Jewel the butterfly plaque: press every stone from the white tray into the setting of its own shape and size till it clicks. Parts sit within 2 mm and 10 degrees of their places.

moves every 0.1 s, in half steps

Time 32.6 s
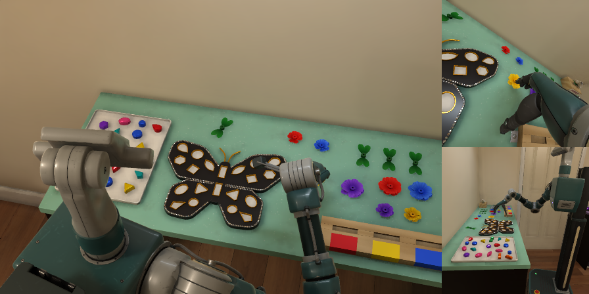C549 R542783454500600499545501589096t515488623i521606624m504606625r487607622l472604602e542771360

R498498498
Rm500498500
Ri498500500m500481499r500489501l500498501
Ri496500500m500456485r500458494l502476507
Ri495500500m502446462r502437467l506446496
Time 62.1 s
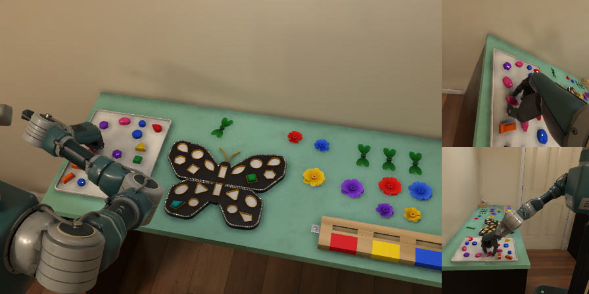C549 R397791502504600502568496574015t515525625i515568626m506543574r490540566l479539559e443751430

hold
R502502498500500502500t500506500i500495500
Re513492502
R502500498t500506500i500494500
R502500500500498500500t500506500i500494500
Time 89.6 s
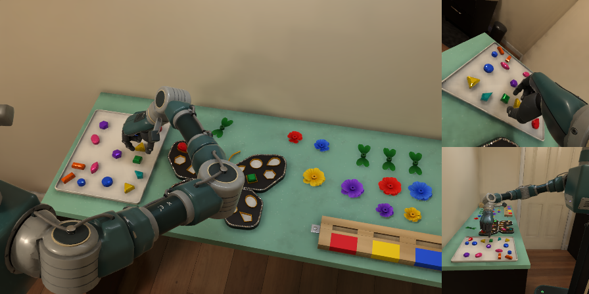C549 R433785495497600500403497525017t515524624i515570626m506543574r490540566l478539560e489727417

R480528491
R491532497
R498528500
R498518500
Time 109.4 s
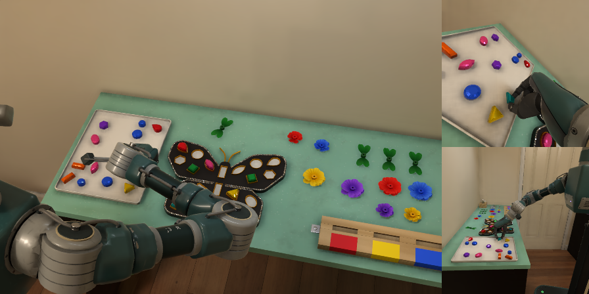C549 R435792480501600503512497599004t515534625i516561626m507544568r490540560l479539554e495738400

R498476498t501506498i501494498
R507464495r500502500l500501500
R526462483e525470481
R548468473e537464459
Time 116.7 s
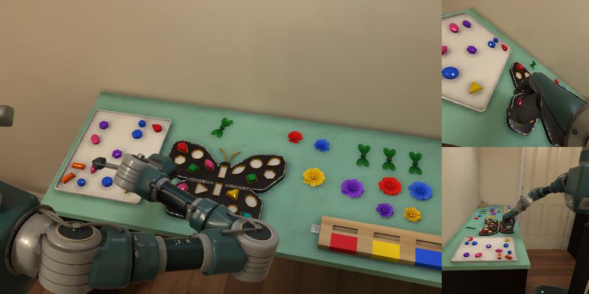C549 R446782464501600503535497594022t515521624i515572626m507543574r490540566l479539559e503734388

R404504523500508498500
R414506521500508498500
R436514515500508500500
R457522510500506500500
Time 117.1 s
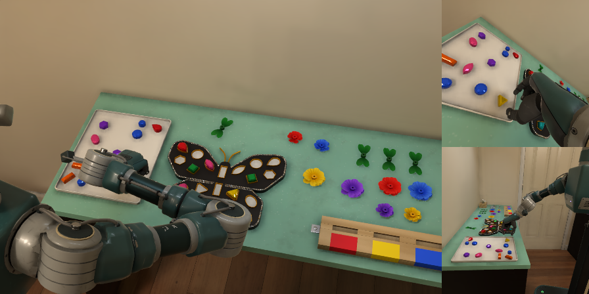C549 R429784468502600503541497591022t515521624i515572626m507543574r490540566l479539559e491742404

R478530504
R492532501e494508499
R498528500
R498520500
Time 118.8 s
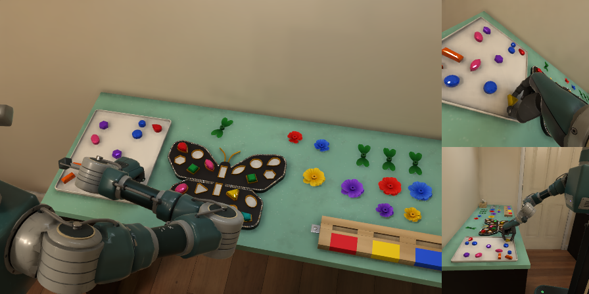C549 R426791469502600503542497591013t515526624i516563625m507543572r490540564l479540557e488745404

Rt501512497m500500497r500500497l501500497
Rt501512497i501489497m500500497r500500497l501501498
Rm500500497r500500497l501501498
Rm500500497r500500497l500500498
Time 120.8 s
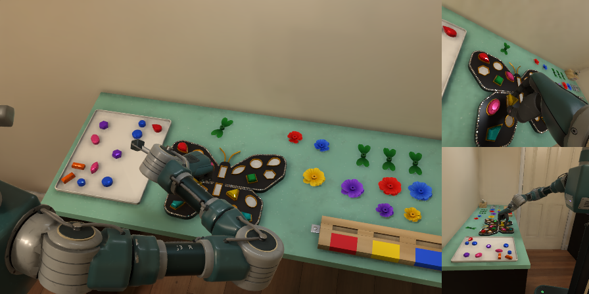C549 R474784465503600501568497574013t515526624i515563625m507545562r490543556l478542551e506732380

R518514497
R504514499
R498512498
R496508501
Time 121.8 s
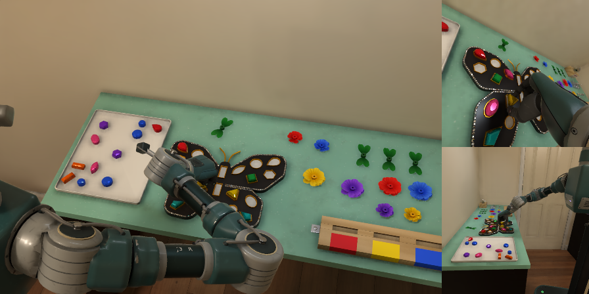C549 R476788465503600502569497572013t515526624i515563625m507545562r490543556l478542551e506733379

R500506498
R500508498
R498508498e502496500
hold
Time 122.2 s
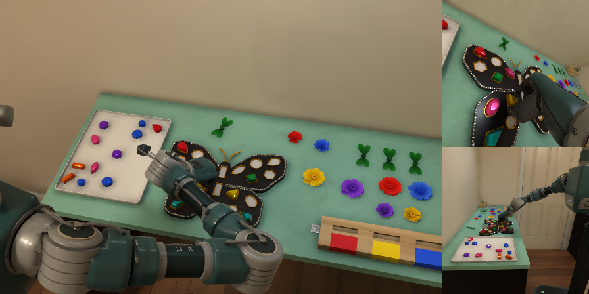C549 R476789465503600502569497572013t515526624i515563625m507545562r490543556l478542551e506733379

R498502498
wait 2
R498500498t500508499i501491498
Rt500503499i500497499
R498498498t500499500i500501500
Rt500499500i500501500
Rt500498500i500501500
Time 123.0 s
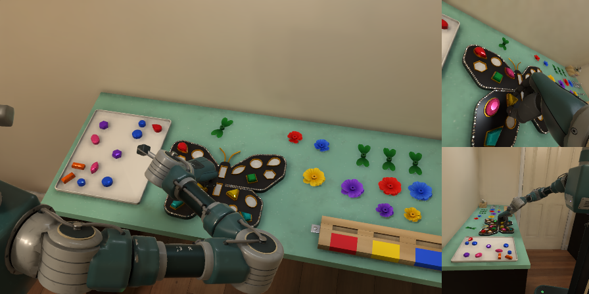C549 R476789465503600502569497572016t515525624i515565626m507545562r490543556l478542551e506732379

R498496498t500497500i500502500
R498486498t500496500i500504500
R498478502t500499500i500503500
R506478509i500503500m500499504r500498504l500499503
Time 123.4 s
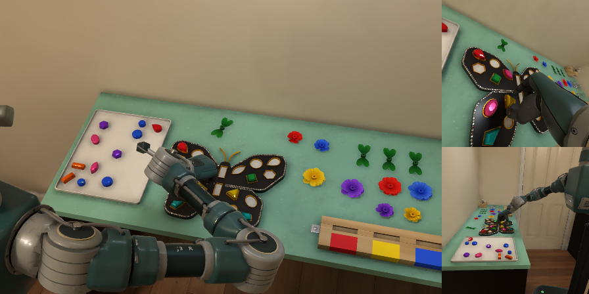C549 R476786465503600502569497572020t515522624i515569626m507545563r490543556l478542551e506732379

R513482516i500502500m500498507r500499503
R520490523m500498507r500498506l501498506
R523498524i500501500m499500506r500499505l500499503
R515506516m499500505r500500504l500500503
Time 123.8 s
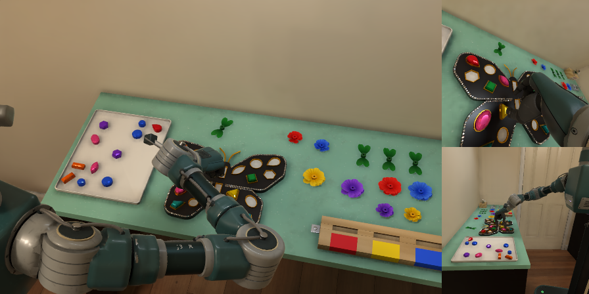C549 R481785470503600501569497572020t515522624i515571626m506543571r490541563l478540556e506731381

R503512504m500500502r500500502l500500502
R498516498m500500502r500500502
R498520498
R498522498500500498500r500500502l501500501
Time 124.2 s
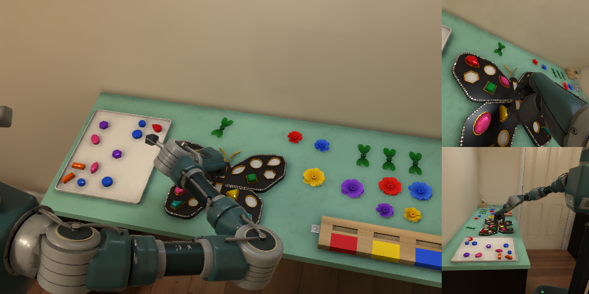C549 R481786471502600502569497572019t514523624i515572626m506543574r490541565l478540558e506731381

R497524496t501499501
R499524496l500499501
hold
hold
R499506496t503498502
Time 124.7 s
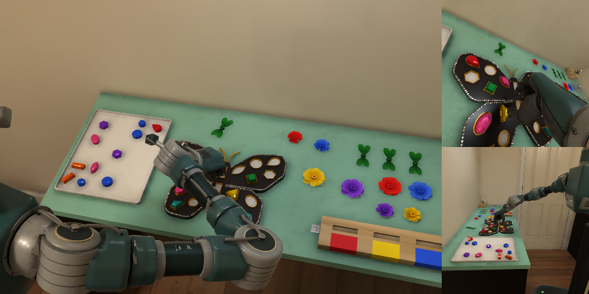C549 R481786471502600502569497573019t514523624i515572626m506543574r490541566l478539560e506731381

R498492498l501500500
R485482517e498494521
R468478536t501499500
R453484557502502498500t499501499
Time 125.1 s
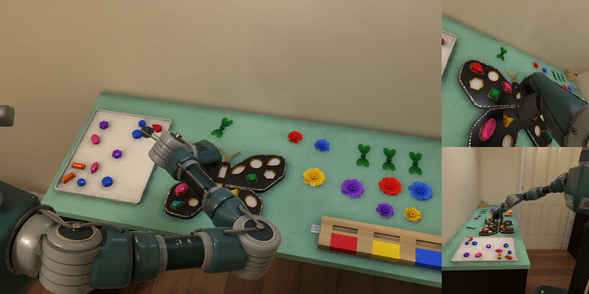C549 R478784475503600502569497572021t516521626i515572626m506543574r490541566l479539560e505731386

R444492573
R439494582500502500500
R438496584e449506592
R436498584e443504589
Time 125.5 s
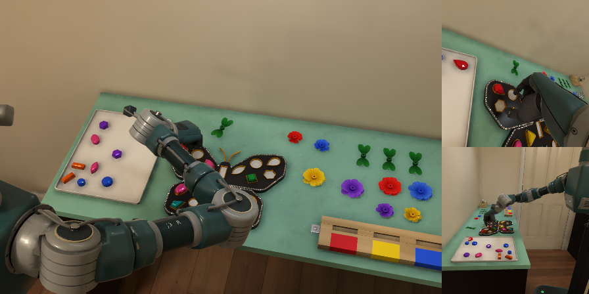C549 R464783494503600501570497571020t515522625i515572626m506543574r490541566l479539560e495734405

R436498586502502500500e436502586
R436498586e431500581
R438498584e426496578
R441502579e425494570
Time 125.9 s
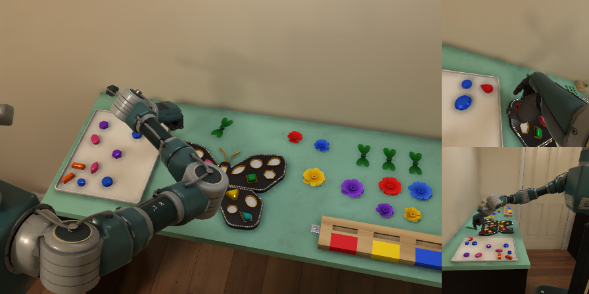C549 R451783512503600501571497571020t515522625i515572626m506543574r490541566l479539560e480734422

R446506572502502500500
R459514554
R472522535
R487528517
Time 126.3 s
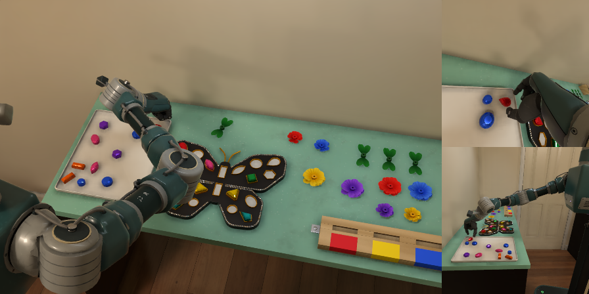C549 R443786523503600501571497570020t515522625i515572626m506543574r490541566l479539560e467734432

R495532505
R500528498
R500520498
hold
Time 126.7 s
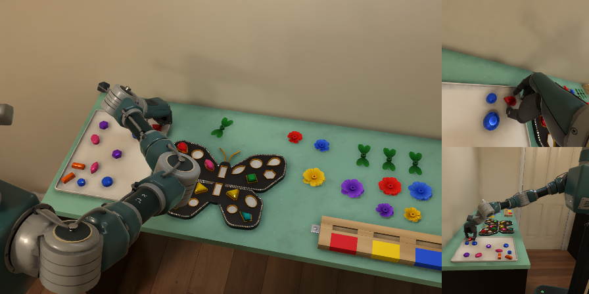C549 R443792523503600502571497570020t515522625i515572626m506543574r490541566l479539560e465736432

R498502498
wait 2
Rt500505500i500494500
hold
Rt500506500i500494500
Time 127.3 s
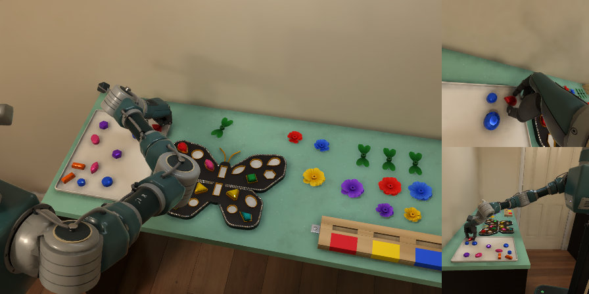C549 R443792523503600502571497570014t515526625i515567626m506543574r490541566l479539560e465736432

Rt500505500i500494500
Rt500505500i500494500
Rt500502499i500497499
Rt500506498i501494498m500500499r500500499l500500499
Rt501510497i502490497m500500497r500500497l500500497
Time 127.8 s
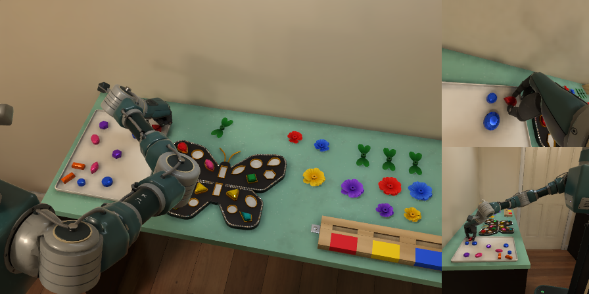C549 R443792523503600502571497570010t515528625i515563626m506543574r490541566l479539559e465736432

Rt501513497i502489497
Rt501512497m500500497r500500497l501500497
Rt501512497i502488497m500500497r500500497
Rm500500497r500500497l501501498
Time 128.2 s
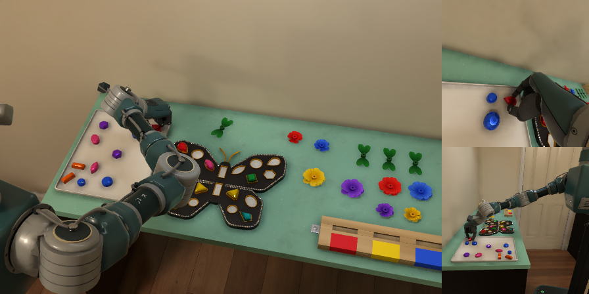C549 R443792523503600502571497570009t515529624i516563626m506543570r490541562l479539556e465736432

Ri501488496m500500497r500500497l500500498
hold
Rm500500497r500501497l500500498
R498492498
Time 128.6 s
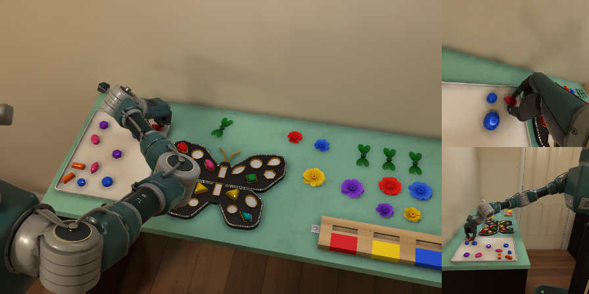C549 R443792523503600502571497570009t515529624i515563625m506544567r490540559l479539554e465736432

R498476498500498500500m500500497r500501498l500501498
R509464494500490500500
R532460484500478500500i502489497m500501498r499501498l500501499e555478478
R558468474500470500500
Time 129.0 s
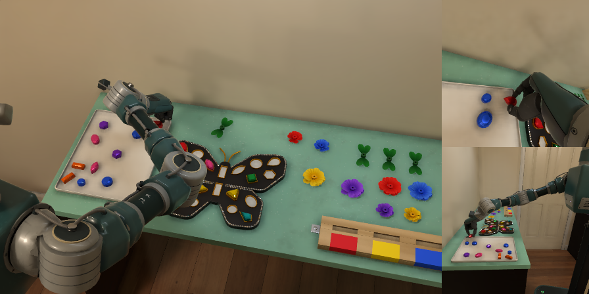C549 R446786522503600502565497576009t515529624i515563625m507544563r490542557l479540551e471734430

R579480464500466500500
R590488458500466500500
R596494455500466500500e582484423
R598498456500466500500e574480422
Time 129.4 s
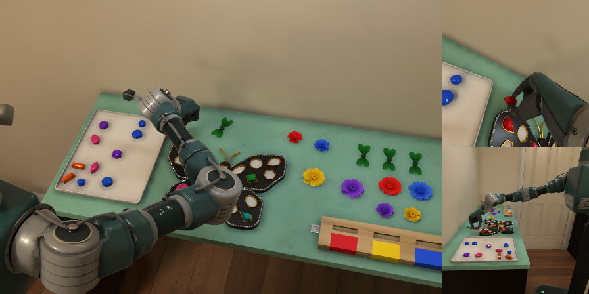C549 R465783514502600503545497589010t515529624i516563626m507545563r490542556l478541551e490731415

R600498456500466500500e564480424
R600498456500468500500e554480426
R600498454500468500500e545478433
R600498454500466502500e538478437
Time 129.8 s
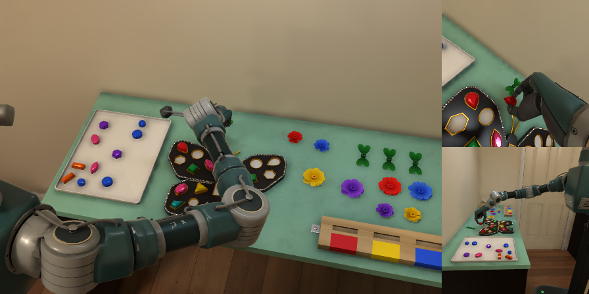C549 R487783504502600503521497598010t515529624i516563626m507545563r490542556l478541551e502726399

R600498456500466502500e530478442
R600498456500466500500
R598498456500466498500
R596500457500466500500
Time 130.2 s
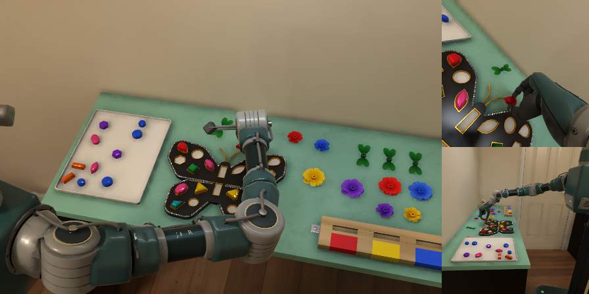C549 R509783495500600503496497600010t515529624i516563626m507545563r490542556l478541551e507722388

R590504458500466500500
R573508465500468500500
R551512477500472498500
R526514487500480498500
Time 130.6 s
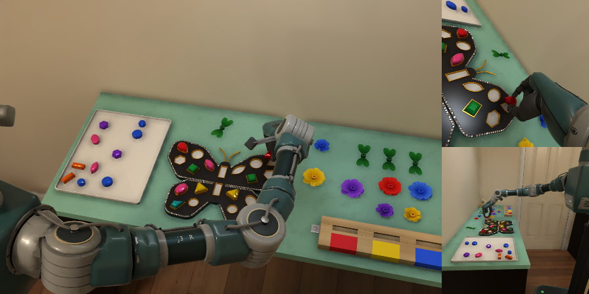C549 R526785488499600503474497597010t515529624i516563626m507545563r490542556l478541551e507724388

R507514495
R499514496
R498510498
R496506499
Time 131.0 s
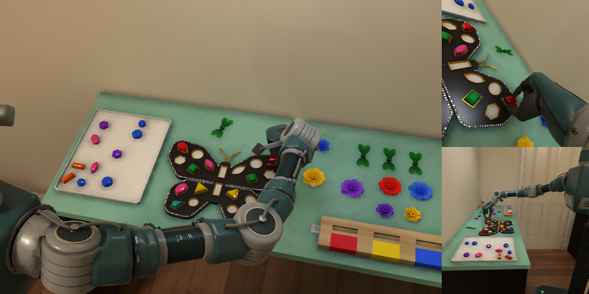C549 R527788487499600503470497595010t515529624i516563626m507545563r490542556l478541551e506726390

hold
hold
R498498498500498500500
hold
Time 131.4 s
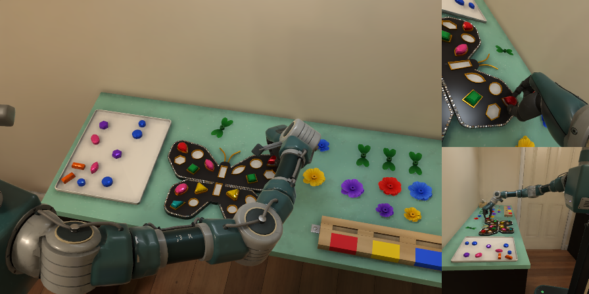C549 R527788487499600502470497595010t515529624i516563626m507545563r490542556l478541551e505726390

hold
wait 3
R496496499
hold
hold
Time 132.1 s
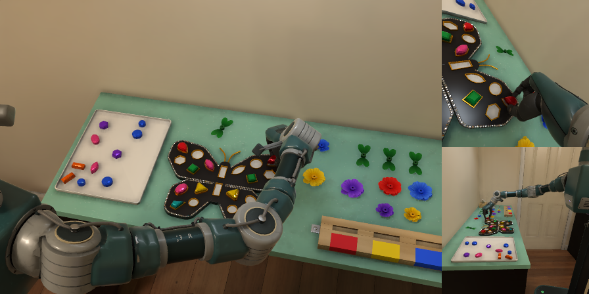C549 R527788487499600502469497595010t515529624i516563626m507545563r490542556l478541551e505726390

hold
R498500498
R500504498
R498508500
R498510500
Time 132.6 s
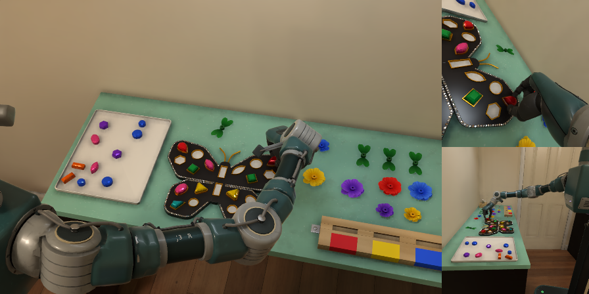C549 R527790487499600502469498595010t515529624i516563626m507545563r490542556l478541551e505727390

hold
hold
Rt502509498i501492498r500501500l500501500
R498500498t500503499i500497499
Rt500499500i500501500r500499500l500499500
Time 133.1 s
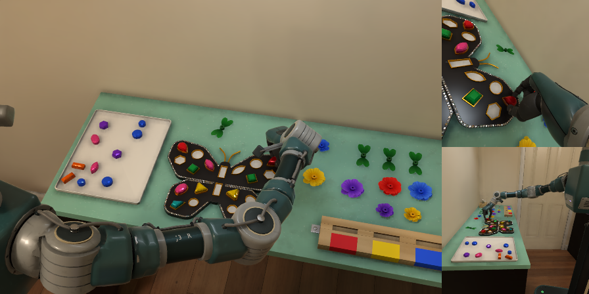C549 R527790487499600502469497595011t515528624i516564626m507545563r490542556l478541551e505727391

R498498498t500499500i500501500r500499500l500499500
Rt500498500i500502500
R498494498t500498500i500502500
R496486499t500496500i500505500m500500502r500500501l501500501
R496476499t500497500m500499506r500498503l501498503
R493476507t500499500r500499506l501499505
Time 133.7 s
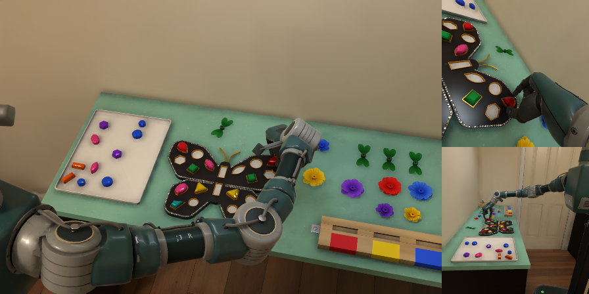C549 R527787487499600502469498595018t515524624i516569626m507544565r490541558l478540552e505726390

R489482518m500500506r500499504
R484490525m500500506l500500502
R486496527m500500502r500500502l500500502
R491506516m500500502r500500502
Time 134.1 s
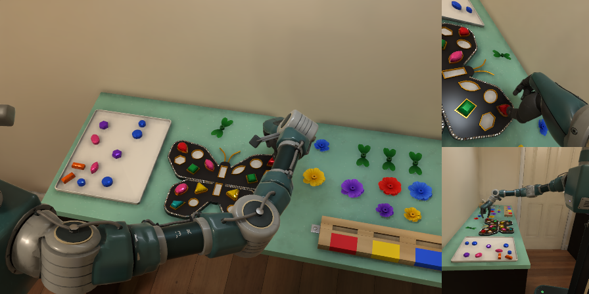C549 R525785492499600502469497595018t515524624i516570626m507543572r490540562l478539556e504725395

R495512505m500500502r500500502
R498514498r500500502l501500502
R498518498i499500500r500500502
R498522498t499500500r500500502
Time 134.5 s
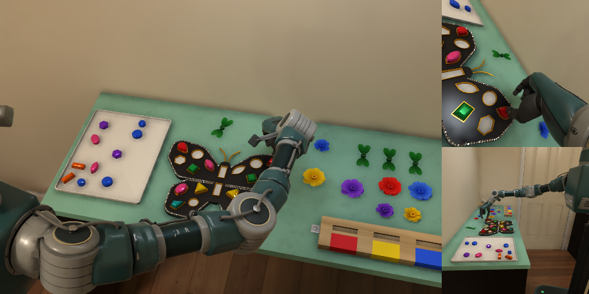C549 R525786493499600503470497595018t516524624i515570626m507543574r490540565l479539559e503726396

R497526496l500500501
R497524496e498504498
hold
Rt498501501
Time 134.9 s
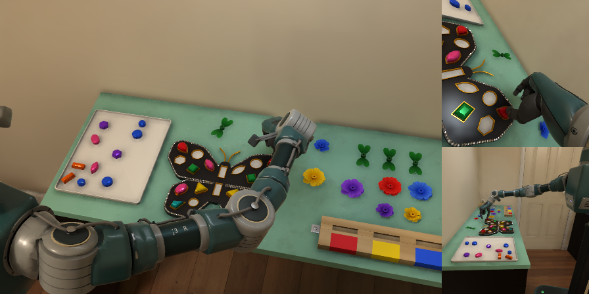C549 R525787493499600502470498595018t516523624i515570626m507543574r490540566l479539560e503725397

hold
R497520496t498499501i500502500
R497506496502498500500t498498500
R493490497502496500500
R474480501502488500500t498497500
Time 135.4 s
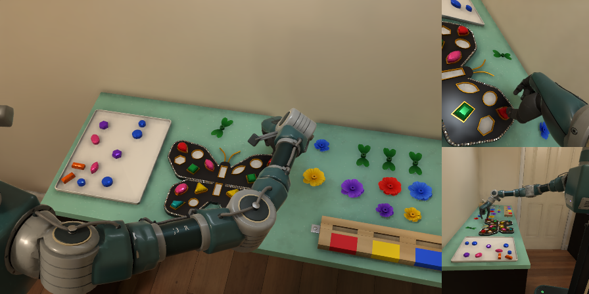C549 R524786493500600501468499595020t515522624i515572626m507543574r490540566l479539560e503725397

R446474505504482499500t499498500
R419480510502478500500t501500500
R403490513500476502500
R391496517500476502500e492506514
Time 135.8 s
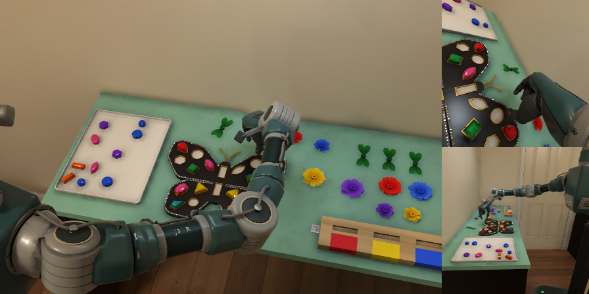C549 R510783496499600503454497589022t515521624i515572626m507543574r490540566l479539560e504725396

R387498518500478500500e493502517
R387498518500476500500e488504522
R387498518500476500500e483508529
R387500518500478500500e479510532
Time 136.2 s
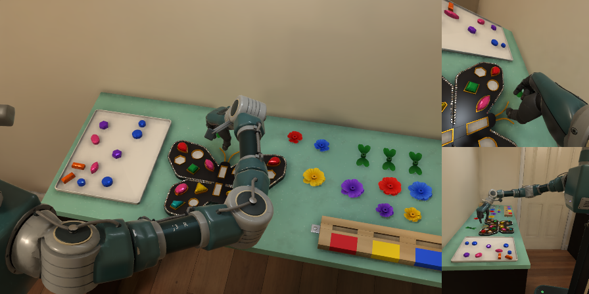C549 R486782500499600502439497579021t515521624i515572626m507543574r490540566l479539560e501726400

R387500518500478500500e476512537
R387500518500476500500e473508543
R387498518500476500500e471506544
R387498518500478502500e466508547
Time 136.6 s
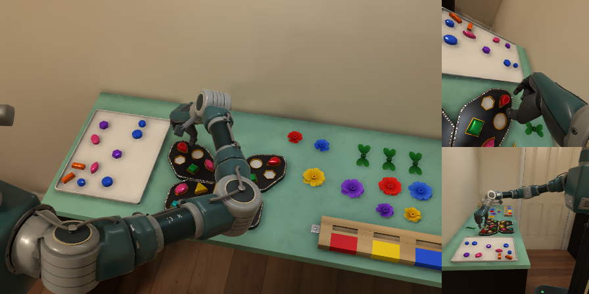C549 R462782504498600502427497568021t515521624i515572626m507543574r490540566l479539560e496727408

R385500516500478502500e460508552
R387498518500476500500
R387498518500476500500
R387498518500478500500
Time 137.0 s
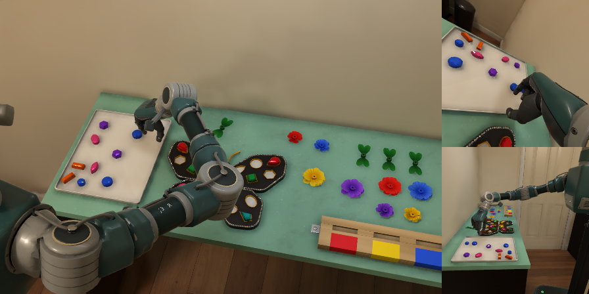C549 R438782508497600501416497554021t515521624i515572626m507543574r490540566l479539560e487729419

R387500518502478500500
R387498518502478500500
R389500517500478500500e428498555
R395502516500476500500e424496552
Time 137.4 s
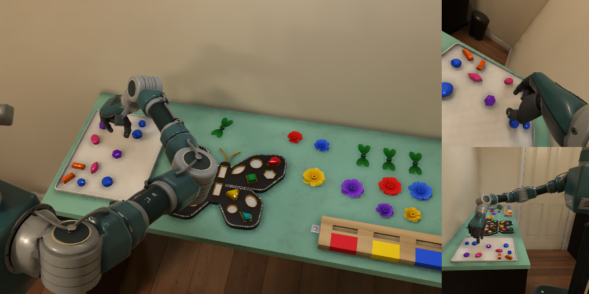C549 R414783512497600501408497540021t515521624i515572626m507543574r490540566l479539560e473730430

R405508517500478500500e421498546
R427516511500480500500e431502534
R450520507502484500500e448500525
R476528502502490500500e470498513
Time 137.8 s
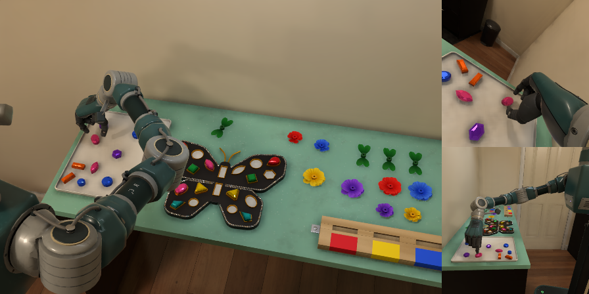C549 R398786514497600501403497525021t515521624i515572626m507543574r490540566l479539560e459729438

R492532499e483504505
R500528498
R498518498
R500508498
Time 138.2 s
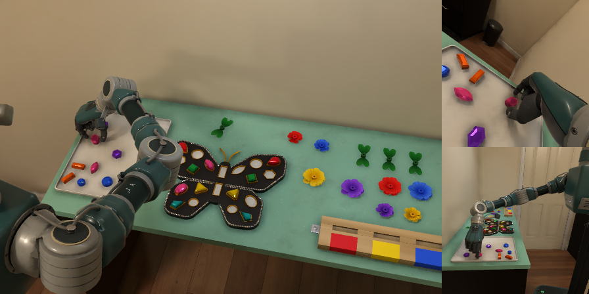C549 R397791515497600501403497524021t515521624i515572626m507543574r490540566l479539560e456730439

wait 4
R500500498
hold
R500500498
hold
hold
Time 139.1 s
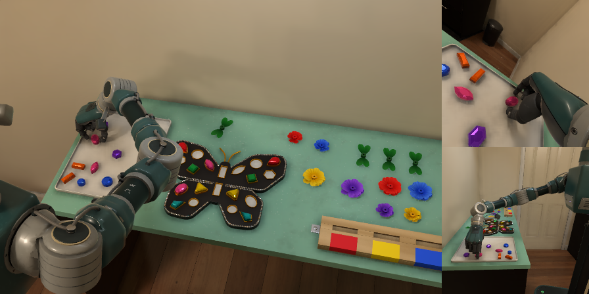C549 R398792515497600501403497524021t515522624i515572626m507543574r490540566l479539560e457731438

Rt500505500i500493500
hold
Rt500505500i500493500
Rt500505500i501493500
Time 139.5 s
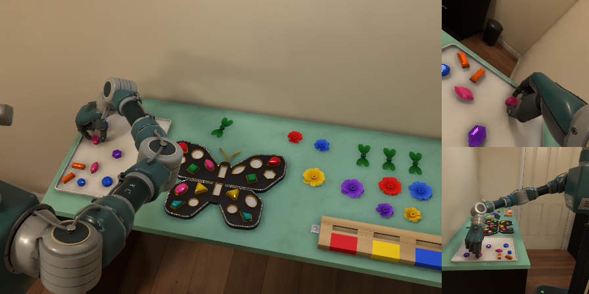C549 R398792515497600501403497524014t515526625i515565626m507543574r490540566l479539560e457731438

Rt500505500i501493500
Rt500503499i500495498
Rt501508498i501492497m500500498r500500498l500500498
Rt501512497i502488496m500500497r500500497l501500497
